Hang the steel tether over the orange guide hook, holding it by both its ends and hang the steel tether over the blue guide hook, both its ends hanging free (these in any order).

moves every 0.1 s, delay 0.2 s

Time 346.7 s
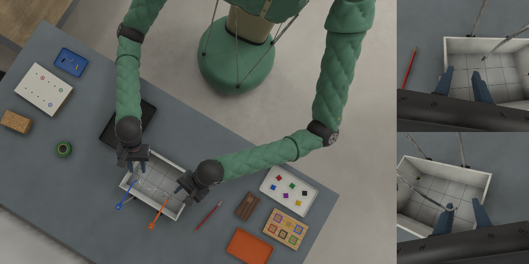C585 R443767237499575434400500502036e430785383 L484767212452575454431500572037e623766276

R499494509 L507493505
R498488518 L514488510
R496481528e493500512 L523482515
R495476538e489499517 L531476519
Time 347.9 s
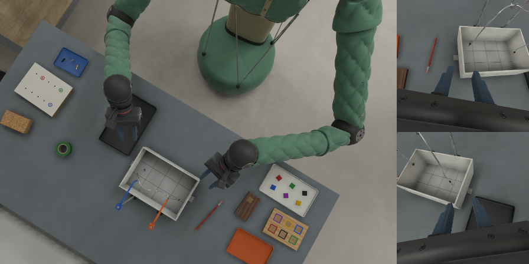C585 R438748267499575434400500502036e419784401 L509749228452575454430500572037e646762277

hold
hold
hold
hold
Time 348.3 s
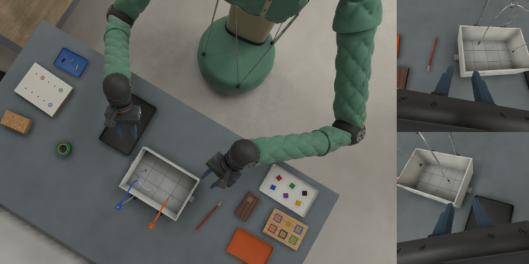C585 R438748268499575434400500502036e419784401 L509748228452575454431500572037e646762277

hold
hold
hold
hold
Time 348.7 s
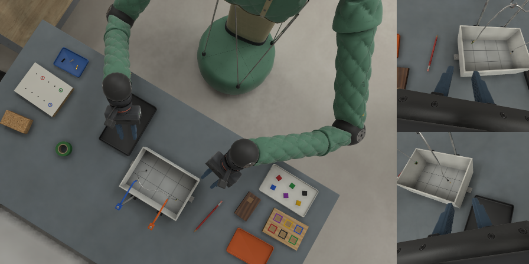C585 R438748268499575434400500502036e419784401 L509748228452575454431500572037e646762277

hold
hold
hold
hold
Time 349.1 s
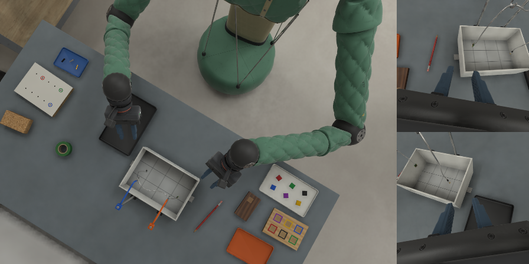C585 R438748268499575434400500502036e419784401 L509748228452575454431500572037e646762277

hold
hold
hold
hold
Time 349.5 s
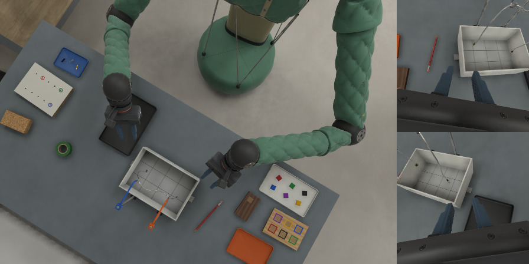C585 R438748268499575434400500502036e419784401 L509748228452575454431500572037e646762277

hold
hold
hold
hold
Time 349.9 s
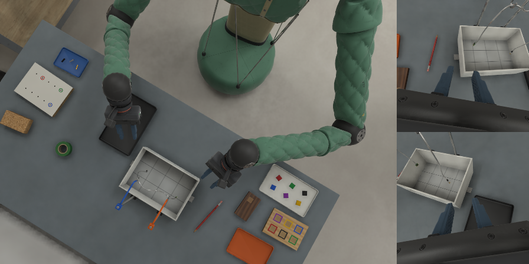C585 R438748268499575434400500502036e419784401 L509748228452575454431500572037e646762277

hold
hold
hold
hold
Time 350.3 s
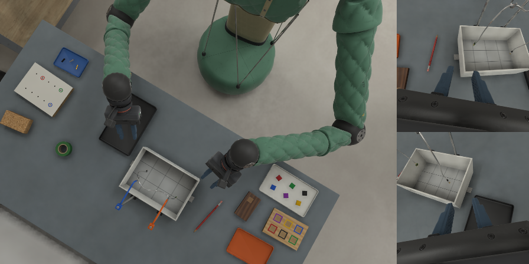C585 R438748268499575434400500502036e419784401 L509748228452575454431500572037e646762277

hold
hold
hold
hold
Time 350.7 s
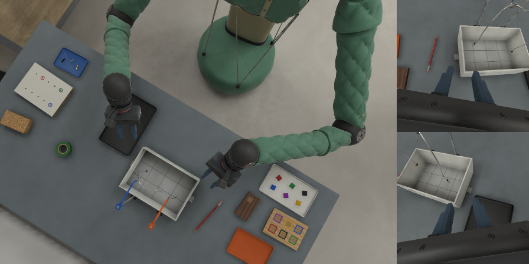C585 R438748268499575434400500502036e419784401 L509748228452575454431500572037e646762277

done
